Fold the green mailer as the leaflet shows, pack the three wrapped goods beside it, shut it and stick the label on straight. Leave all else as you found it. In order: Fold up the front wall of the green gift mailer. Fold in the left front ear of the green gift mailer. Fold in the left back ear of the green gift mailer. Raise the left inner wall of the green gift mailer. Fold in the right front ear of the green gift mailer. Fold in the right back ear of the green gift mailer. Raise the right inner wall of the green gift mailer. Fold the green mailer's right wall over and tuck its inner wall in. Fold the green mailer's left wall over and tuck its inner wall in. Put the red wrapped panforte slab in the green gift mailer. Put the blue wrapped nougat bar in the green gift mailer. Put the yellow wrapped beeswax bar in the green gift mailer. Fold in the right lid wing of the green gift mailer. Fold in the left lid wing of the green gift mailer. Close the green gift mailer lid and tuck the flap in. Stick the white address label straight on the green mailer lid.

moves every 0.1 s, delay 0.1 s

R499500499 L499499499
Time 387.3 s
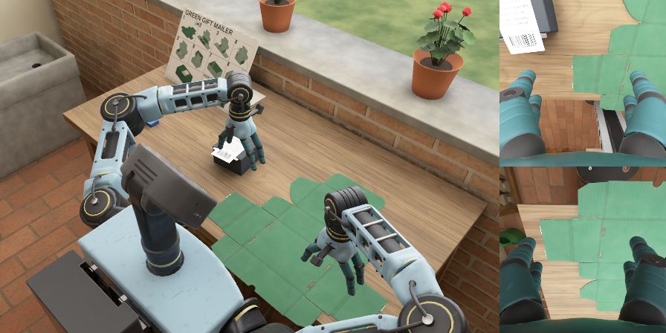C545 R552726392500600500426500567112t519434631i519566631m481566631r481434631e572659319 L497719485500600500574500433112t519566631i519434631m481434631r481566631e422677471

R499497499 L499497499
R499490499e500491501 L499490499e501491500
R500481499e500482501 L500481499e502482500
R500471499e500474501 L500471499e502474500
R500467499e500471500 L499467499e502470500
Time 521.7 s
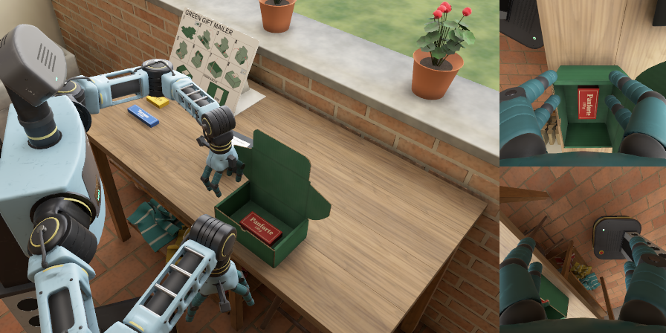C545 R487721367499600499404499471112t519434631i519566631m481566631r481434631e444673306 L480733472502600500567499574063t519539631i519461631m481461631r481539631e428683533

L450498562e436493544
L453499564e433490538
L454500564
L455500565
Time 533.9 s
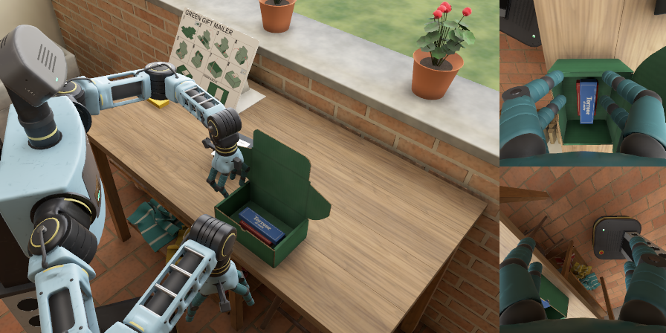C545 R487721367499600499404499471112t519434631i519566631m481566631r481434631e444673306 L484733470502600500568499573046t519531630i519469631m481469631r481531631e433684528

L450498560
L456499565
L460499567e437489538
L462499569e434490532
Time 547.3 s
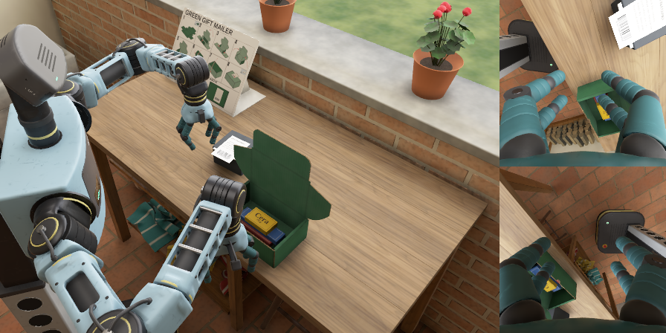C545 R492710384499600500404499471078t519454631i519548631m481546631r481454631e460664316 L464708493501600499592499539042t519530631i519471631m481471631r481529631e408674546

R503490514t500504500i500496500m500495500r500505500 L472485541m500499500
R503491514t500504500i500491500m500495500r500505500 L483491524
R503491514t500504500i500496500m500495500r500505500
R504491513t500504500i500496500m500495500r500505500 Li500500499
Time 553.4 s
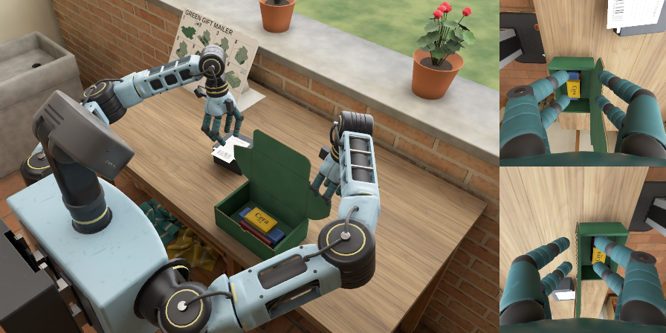C545 R553708437488599510433499425031t519476631i519524631m481523631r481476631e544660355 L490707489510599489567502574029t519523630i519478630m481478630r481521630e411674480

Lt500493499i500510498m500511498r500490498
R499499499 Lt500502501i500496501m500497501r500505501
hold
Lt500503501r500506501
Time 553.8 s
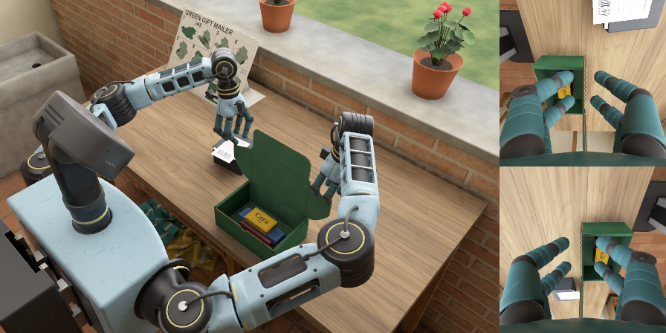C545 R553708436489599511433500425032t519476631i519524631m481524631r481476631e544660355 L493708491512599489567500574029t519523631i519478630m481479630r481521630e414674479

hold
R499501500i500499500r500501500 L500501499t500499500i500501500m500501500r500499500
R497508500t500504499i500493498m500494499r500507498 L501508497t500495499i500506499m500506499r500494499
R496517501t500503500i500496500m500497500r500504500e500505504 L502517496t500496500i500504500m500503500r500497500
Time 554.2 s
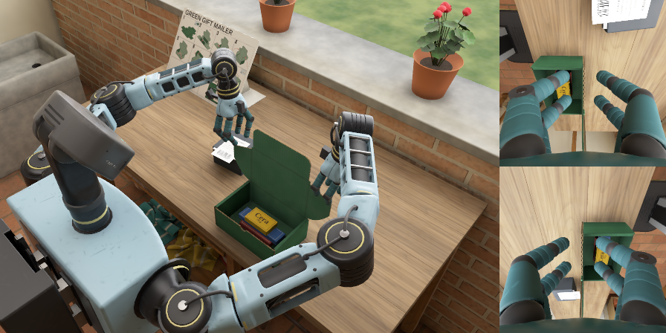C545 R553709437489599511433500425030t519477631i519523631m481523631r481477631e544660356 L493709491512599490567500574030t519523631i519477631m481478631r481522631e414675479

R495525502t500506499i500490498m500491498r500510498e500507503 L503525495t500493499i500509498m500509498r500491498
R494529503t500502501i500498501m500498501r500502501 L503529495t500498501i500502501m500501501r500498501
R494530503t500503500i500495499m500494499r500506499 L503530495t500495498i500507498m500508498r500492498
R494528503t500509497i500487495m500486495r500514495 L503528495501500499500t500498500i500501501m500501501r500499501
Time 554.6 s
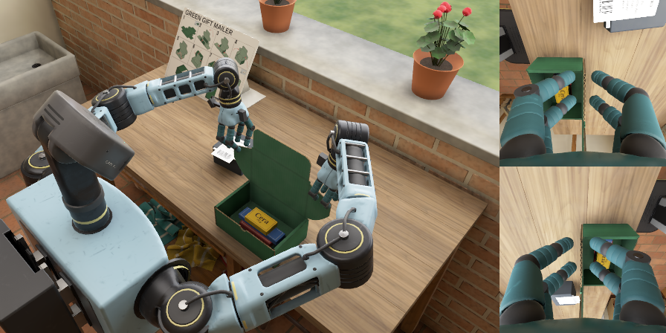C545 R552718438489599510433500425018t519482631i519516630m481516630r481485630e545663356 L494719489512599490567500574016t519517630i519484630m481485630r481515630e414678479

R495520502t500502499i500497499m500497499r500504499 L502520496t500494498i500507498m500507498r500494498
Rt500508497i500488496m500489496r500512495 Lt500500501i500499501m500498501r500501501
R498504499t500498501i500502502m500502502r500498501 L499504498t500496499i500507498m500507498r500493498
Rt500504499i500494498m500494498r500507498 Lt500499502i500500502m500499502r500500502
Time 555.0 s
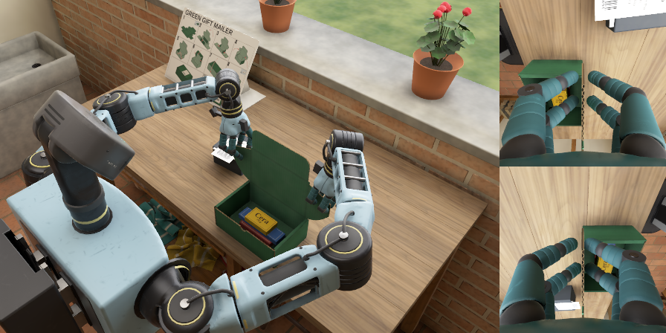C545 R551722439489599511433500425003t519488628i519508628m481508628r481492628e545665357 L495722489512599491567499574011t519514630i519487630m481487630r481513630e414680479

Rt500509497i500486494m500486494r500515493 Lt500496499i500507498m500507498r500494498
Rt500515493i500478487m500477487r500523487 Lt500502501i500497501m500498501r500503501
Rt500510496i500484491m500483491r500519490 Lt500501500i500498501m500498501r500502501
Rt500508496r500518490 Lt500501501
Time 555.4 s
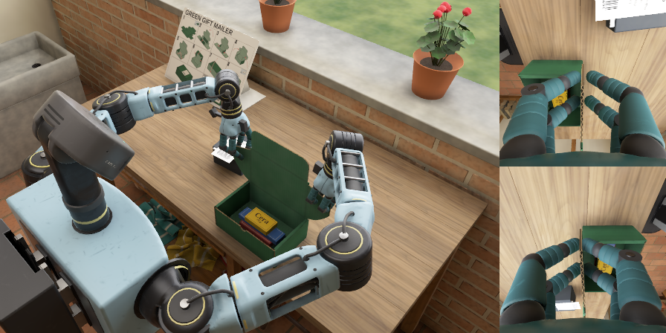C545 R551723439489599511433500425000t519491628i519505627m481507627r481493628e545665357 L495723489512599491567499574009t519513631i519488630m481488630r481512630e414681479

Rt500512494i500481488m500479487r500523486 Lt500495498i500507498m500507498r500494498
Ri500480487m500478486r500524485 Lt500497500i500502500m500502500r500498500
Lt500493498i500511496m500511496r500489496
Ri500479487 Lt500488495i500518491m500519490r500481491
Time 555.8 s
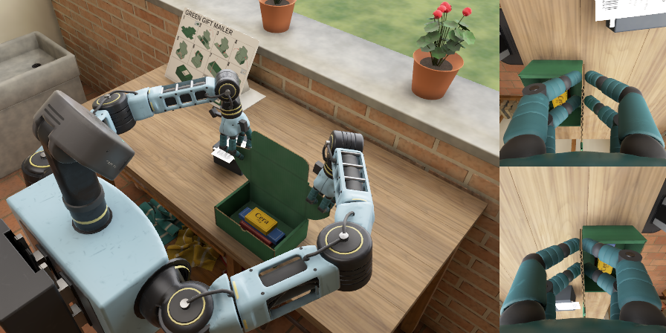C545 R551723439489599511433500425000t519492628i519505627m481507627r481493628e545665357 L495723489512599491567499574002t519509630i519492630m481491630r481509629e414681479

Lt500492496i500513494m500514493r500487494
Lt500492496i500514493m500515492r500486493
Lt500486492i500523486m500524485r500477486
R499499498500501500500 L499499498500499500500t500484490i500525483m500527482r500474483
R497499497501508500500 L497499496500492500500t500484490i500525483
R494499494501516500500 L495499494500484500500t500484491
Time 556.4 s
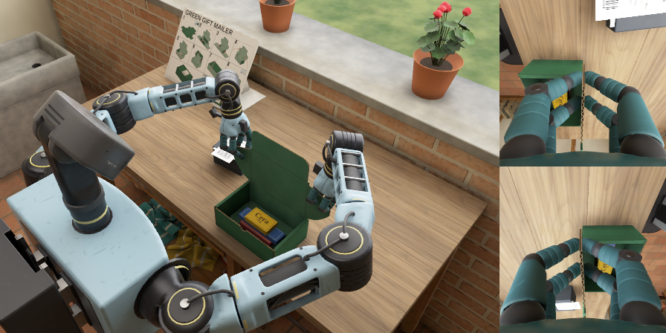C545 R551723438489599511432500427000t519491628i519505627m481507627r481494628e545665356 L495723489513599491566499576000t519507629i519494629m481494629r481506629e413681479

R490499492500526500500 L493499490500474500500
R487499491500534500500 L492499486500466500500
R485500491500539500500 L492499484500461500500
R483500492500541501500 L494499483499459500500
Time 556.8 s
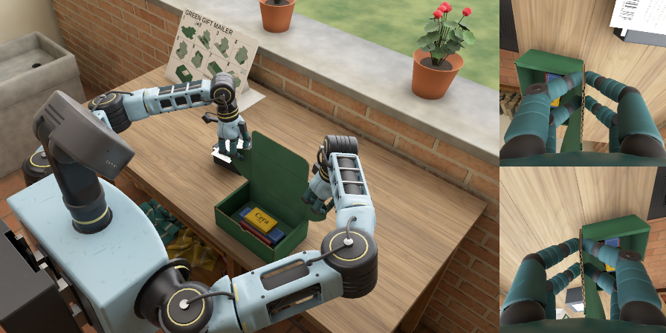C545 R548723436493599515412501452000t519491628i519504627m481507627r481494628e546663352 L493723485515599495539499592000t519508629i519495629m481493629r481506629e409682480

R482500494499541503500 L496499482496459500500
R482500495499540507500 L498499482493459500500
R482500497499540512500 L499499483488460500500
R483500499501539515500e501500496 L501499483485460498500
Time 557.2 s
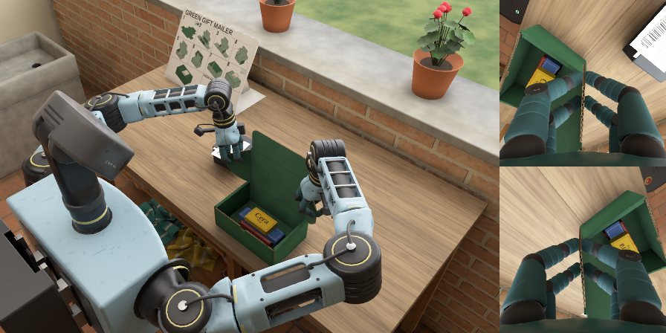C545 R542723435494598517400494499000t519491628i519504627m481507627r481494628e547662349 L492723480517598496490506599000t519507629i519495628m481493629r481506629e407683480

R483500501502539518500 L502499484483461496500e492504501
R484500502505538518500 L504499484482461494500e489506501
R484500504507538518500 L505499485482461492500
R485500505509538517500 L506499486483462490500
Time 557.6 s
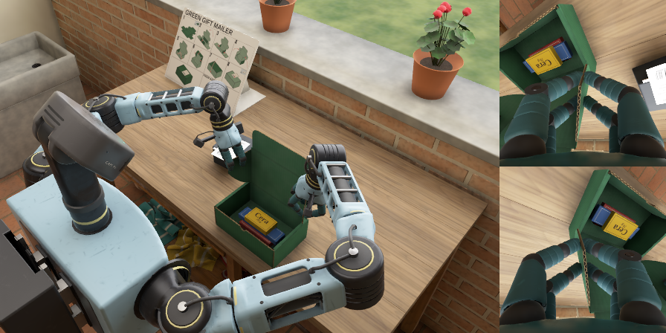C545 R538723435485596524409477534000t519492627i519505627m481507628r481494628e548663346 L493723475525596488456522587000t519507628i519494629m481493629r481506629e404685480

R486500506510536516500 L507499487485464488500
R487501505511532513500i500479486m500476484 L506500488489468487500
R487505498515522504500 L499504487498478485500t500485492i500526482m500528480
R485510490518512494500 L491509484508488482500
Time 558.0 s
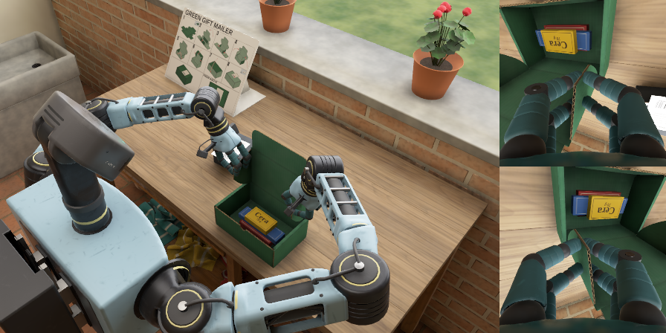C545 R534723437486589542431460561000t519492627i519506628m481508629r481495627e549664339 L496724471544589491432540562000t519507628i519493629m481492630r481505628e397688480

R483514483521504486500 L485513481516496480500
R482517481522501482500i500478485m500474483r500521487 L483516480520499480500
R482518483522499482500e501520467 L484516482520500481500m500530479r500477485
R483518486521498484500 L487516484518501482500
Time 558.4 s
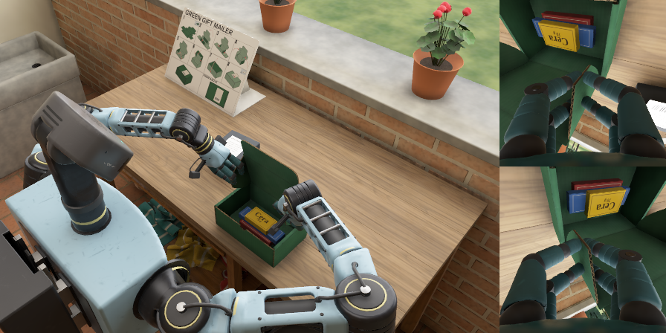C545 R530727433501580559426461554000t518492627i519506628m481509629r481495627e549666328 L492728467559580508438539568000t519507628i519493629m481492630r481505628e385691479

R485518488520498485500t500510495m500473481e496556469 L489516486517501482500
R487519489520499484500e489579466 L490517487517501482500e473521486
R490519489518500484500e483582466 L490517487517501483500e476526484
R496514491514501487500e483559474 L493513490513501488500e483523487
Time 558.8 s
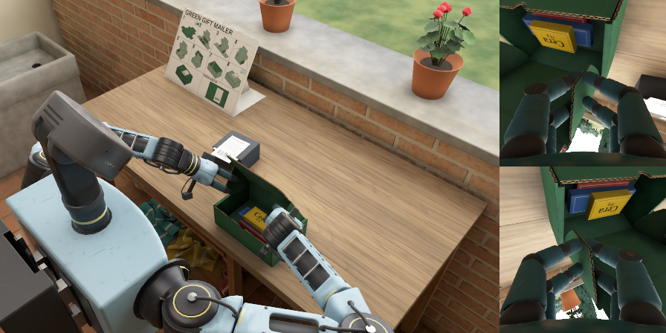C545 R525733430513564576418463544000t518492627i519506628m481508628r481494627e548686319 L488734463574563523446536576000t519507628i519493629m481493630r481506628e376696475

R499508494508501492500 Lt500486494i500527481m500528480
hold
hold
R501501499 L500500499
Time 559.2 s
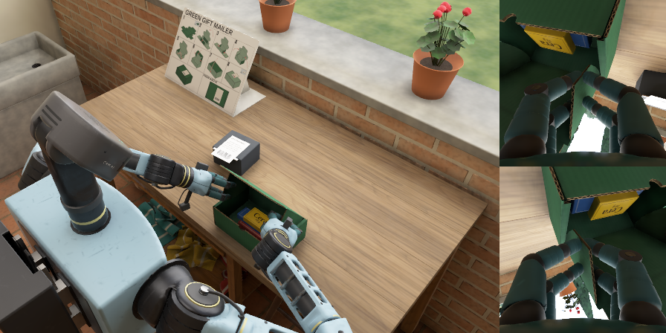C545 R525735429516560579417465543000t518492626i519506628m481508628r481494627e545694315 L488735463576560525447534578000t519507628i519493629m481493630r481506628e374700473

Rt500509496i500477484m500474482
Lt500488494i500525483m500526482r500478487
Lt500491496i500521487m500522486r500482491
Lt500494498i500514493m500515492r500489495
Lt500498500i500504498m500505498r500497499
Lt500501500i500499500m500499500r500501500
Lt500503500i500498500m500498500r500502500
Li500499499
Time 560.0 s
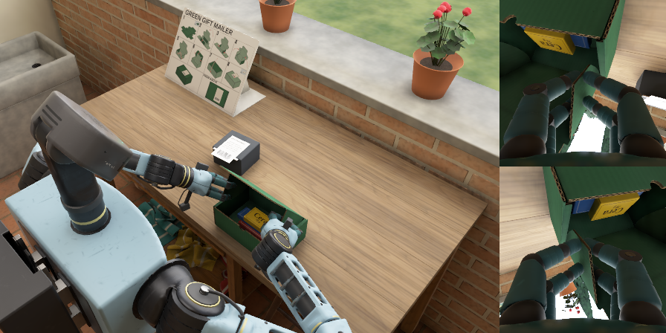C545 R525735429517560579417466544000t518492627i519506628m481508628r481495627e545694315 L488735462576560525448534578003t519509629i519490630m481490631r481509629e374700473

Lt500501500
Rt500509497m500473481r500521488 Lt500502500i500497500m500497500r500503500
Lt500503500
Li500498500
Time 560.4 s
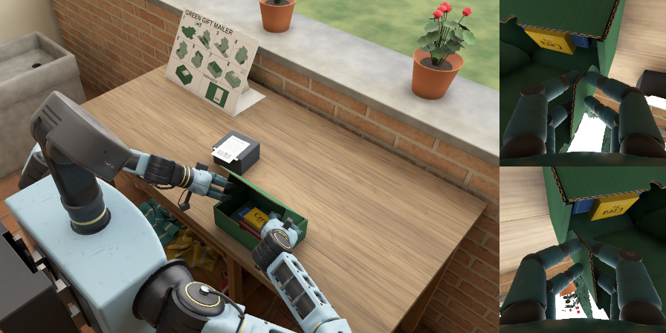C545 R525735429517560579417466544000t518492627i519506628m481508628r481495627e545694315 L488735462576559525448534578008t519512629i519488630m481488630r481511629e374700473

Lr500500499
Lt500505501i500495501m500495500r500503501
Lt500507501i500494501m500494500r500505501
Lt500508502i500494501r500507502
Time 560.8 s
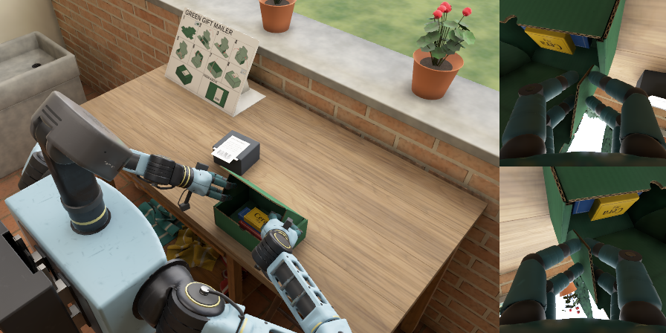C545 R525735429517560578417466544000t518492627i519506628m481508628r481495627e545694315 L488735462576559525448534578018t519518630i519484630m481483631r481514629e374700473

Lt500507502i500496501
L497497499499503499500m500498500
L485485498498512499500t500499500i500498500r500502501e473480497
Ri500477483m500472479r500520488 L471474499496522500500t500497500r500502501e455458494
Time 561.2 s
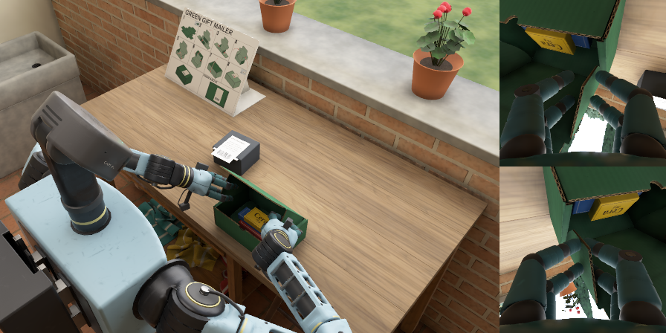C545 R525735429516560579417466544000t518492627i519506628m481508628r481495627e545694315 L487734462577559522451535580026t519523631i519481631m481481631r481518630e372698473

L461469510490523504500i500499500
L461468520483519509500i500499500m500499500
L471471522474511511500r500501500
L483475517469506512500t500501500i500499500m500499500r500501500
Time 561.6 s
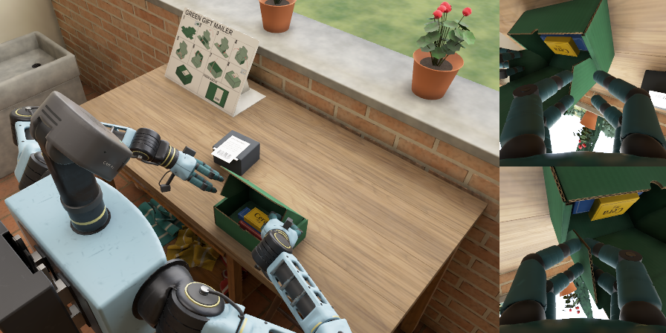C545 R525735429517560579417466544000t518492627i519506628m481508628r481495627e545694315 L475726466574567497464543583024t519520631i519480631m481480631r481520631e358683470

L493479509465502511500r500501500
L498482504464500512500i500499500m500499500r500501500
L501483501464498512500i500499500r500501500
L502485500463498512500t500501500i500498500m500498500r500502500
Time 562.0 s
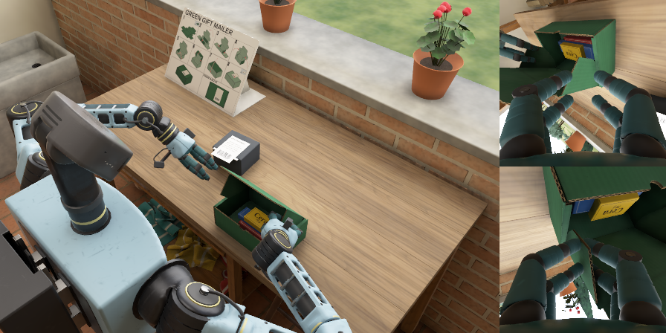C545 R525735429517560578417466544000t518492627i519506628m481508628r481495627e545694315 L473720468564569468456568558026t519521631i519479631m481479631r481521631e362683472

L503485500461497513500
L504486499458496514500t500501500r500502500
L505486499456495515500t500501500i500499500
L505486499454495516500t500502500i500499500m500499500
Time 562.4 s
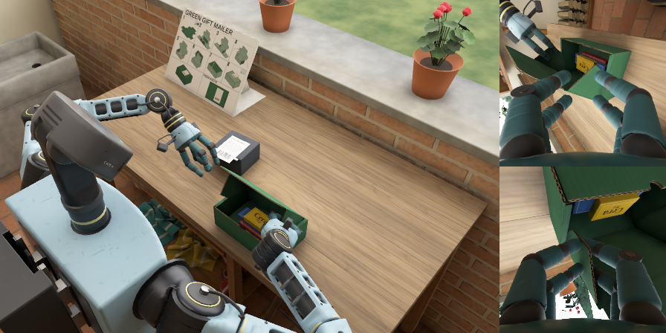C545 R525735429517560578417466544000t518492627i519506628m481508628r481495627e545694315 L474716468558560444445579527029t519522631i519478631m481478631r481523631e370687475

L506486499453495516500t500501500i500499500r500501500
Rt500508497m500472478r500520489 L506486497453495516500r500499500
L509487494455495515500t500499500r500499500
L512489490460495514500i500501500
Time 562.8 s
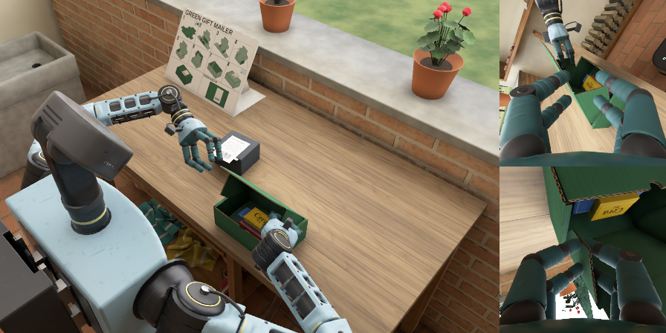C545 R525735429517560578417466544000t518492627i519506628m481508628r481494627e545694315 L477711466553532421430568480030t519523631i519477631m481477631r481522631e377692477

L517492485472497509500t500493498i500509498m500509498r500491498
L520496481484498505500t500495500i500505500m500504500r500495500
L521498479t500496500i500504500m500504500
L520499480t500498499i500504499m500503499r500496499
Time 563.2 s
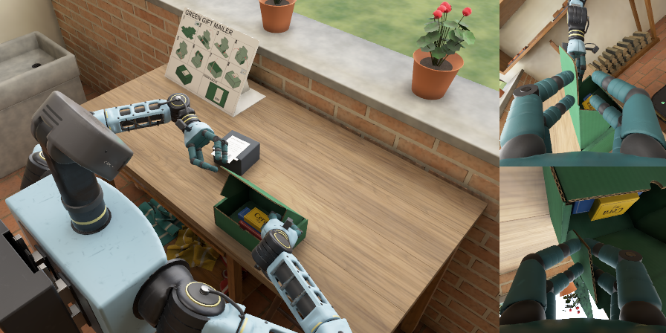C545 R525735429517560578417466544000t518492627i519506628m481508628r481494627e545694315 L482709462553520417426559467020t519518631i519482631m481482630r481517631e382696477

L514499485t500490496i500516494m500516495r500484494
L508500491500500500500t500497499i500504499m500503499r500496499
Lt500491497i500513495m500513495r500487494
Lt500486494i500519490m500519490r500480489
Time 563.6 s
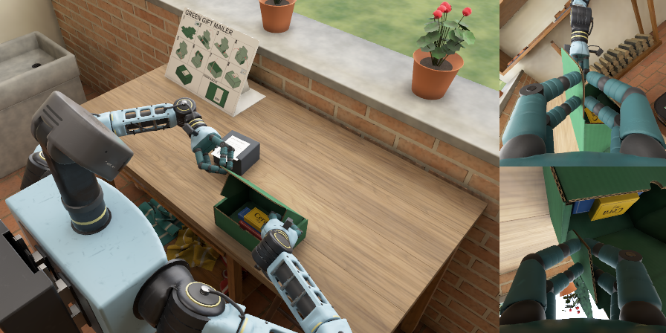C545 R525735429517560578417466544000t518492627i519506628m481508628r481494627e545694315 L486709458553519417426558466001t519509628i519492627m481492627r481508628e385697477

Lt500487494
Rt501508498m500471477r499519489 Lt500489495i500519489m500518490r500479488
Li500518490
Lt500488494i500519489m500519489r500478487
Li500520488m500520488r500477486
Lt500487493
Lr500477485
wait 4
Rt500507498i500478485m500473479r500517491
Rt500504499i500481487m500475481r500514493
Rt500502500i500487492m500483489r500509496
Rt500501500i500496498m500495497r500503499
Rt500499500i500501500m500501500r500499500
Rt500498500i500502500m500502500r500498500
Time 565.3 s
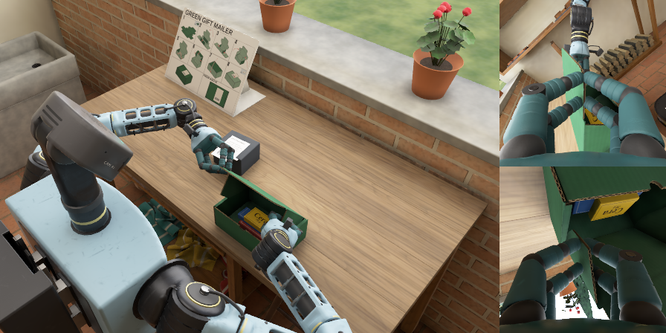C545 R525735429517560579417466544000t519491628i519507628m481509629r481494628e545694315 L486709458553519417426558466000t519508627i519494627m481493627r481507628e385697477

hold
hold
Rt500497500i500502499m500502499r500497500
Ri500502500m500502500r500497500
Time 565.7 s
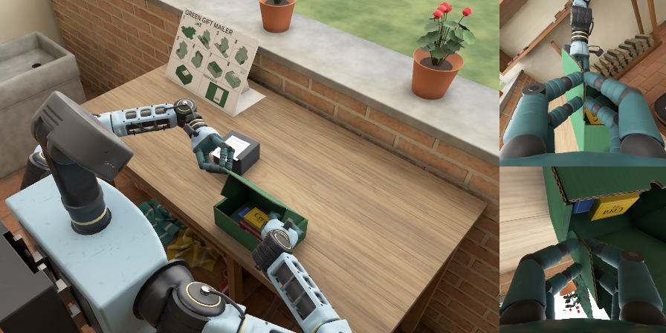C545 R526735429517559579417465543004t519488628i519509628m481512629r481491628e545694315 L486709458553519417426559466000t519508627i519494627m481493627r481507628e385697477

Rt500497500m500501500
Rr500499500
R499497496500498501500 L498500499502500498500
R496484484500489502500e497483475 L496503496510501492500
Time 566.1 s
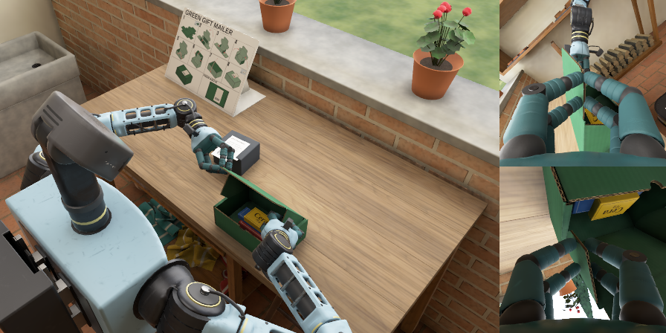C545 R525735429516559579417465543009t519485628i519510628m481513629r481489628e545694315 L486709458553519418427559466000t519508627i519494627m481493627r481507628e385697477

R497471471498479504500i500501500m500501500r500499500e493467458 L493507492519502485500
R508466463493475505500t500499501i500506501m500504501r500495501 L490511490527502479500
R520466464487474504500t500495502i500509502m500507501r500491502 L490513489530503477500
R523468473484474500500t500494503i500510502m500505500r500491503 L490515491532502476500
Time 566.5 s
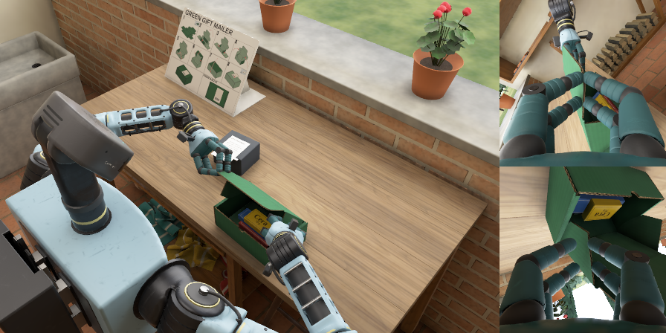C545 R528726418494567574410465525019t519482629i519517630m481520630r481484629e543683303 L483713455557529423441580487000t519507627i519494627m481494627r481507628e380696476

R517471485483472496500t500492502i500510502m500506500r500490502 L491515493532502476500t500488494r500476484
R509475494483470491500t500494501m500505500 L492516494532501475500
R505478499483469488500t500493501i500506501m500505501r500492501 L493517495532501476500
R502480501482468486500t500495500i500504500 L494517495533501476500
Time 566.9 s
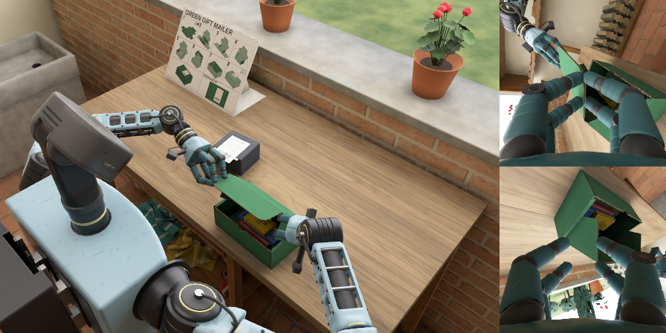C545 R532719415481580557403476501036t519474631i519526631m481526631r481475631e545680306 L482718453565537433464592517000t519508627i519494627m481494627r481508628e372695474

R501480503482468484500t500494500i500506500m500505500r500493500 L495517496533500476500
R501481504482468483500m500504500r500495500 L497517497533500476500
R500481505483468483500t500495500i500506500m500506500r500494500 L498518498532499476500
R499481505483468483500e508486552 L499518499532498476500
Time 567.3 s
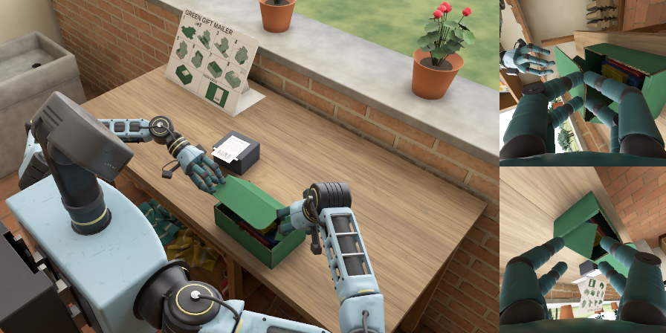C545 R532714416480591537404489474046t519469631i519531631m481531631r481469631e549679321 L481723453573540445485588544000t519508627i519494627m481494627r481508628e365694472

R498482506483468483500t500495500i500506500m500506500r500494500 L500517500532498476500
R497483508483469483500t500496500i500504500r500496500 L501516501532497476500r500475483
R494485510483470484500t500494500i500505500m500505500r500494500 L501515502530497477500
R488488516484472485500t500496500i500504500m500504500r500496500 L501511502522497484500
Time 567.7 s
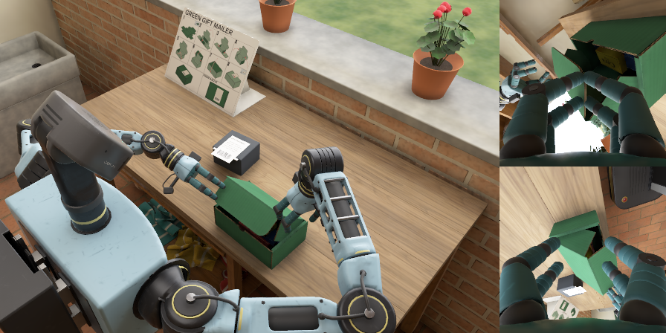C545 R532709418488598514417498445056t519464631i519536631m481536631r481464631e550674337 L482728454584536460504570571000t519508627i519494627m481494627r481508628e360694469

R481492523485475487500t500496500i500504500m500504500r500496500 L500506501
R470500534489482491500i500503500
R460508543492489496500t500497500i500503500m500503500r500497500
R453514549t500498500 L499500500501500499500
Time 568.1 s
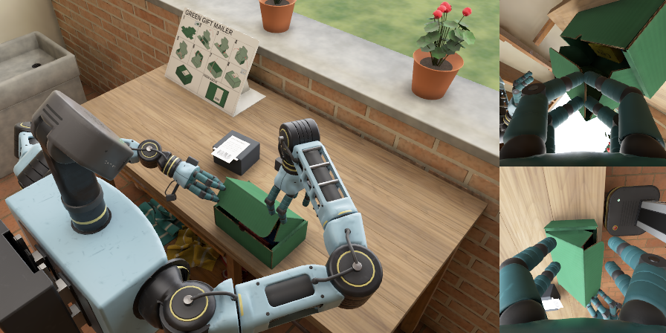C545 R525708427497600498431497428064t519460631i519540631m481540631r481460631e546671356 L482730454587533465508562578000t519508627i519494627m481494627r481508628e359695468

R450517552497498501500t500498500i500503500m500503500r500497500 Lr500474482
R450518552498500502500
R452520549498500503500t500499500
R461525539t500499500
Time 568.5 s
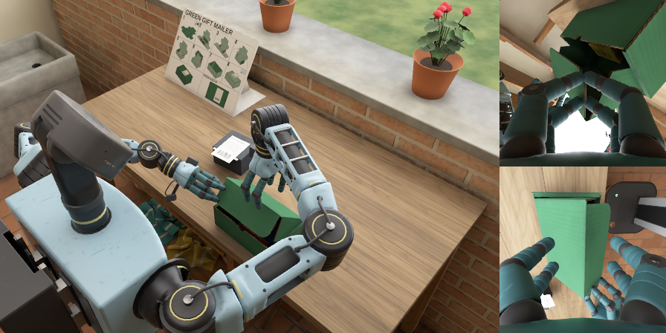C545 R508715445495600493433492427068t519458631i519542631m481542631r481458631e536672374 L482730454587533464509561578000t519508627i519494627m481494627r481508628e359696468

R471531526
R483535513
R491534503
R496524499
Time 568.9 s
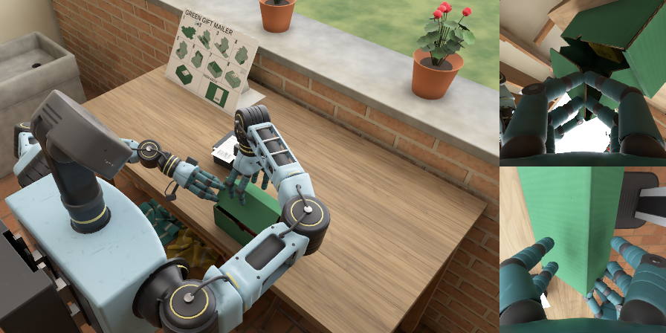C545 R502724450495600493433491427069t519457631i519542631m481542631r481458631e530676381 L482730455587533464509561578000t519508627i519494627m481494627r481508628e359695468

R499514498
hold
hold
Li500519489m500519489r500473481
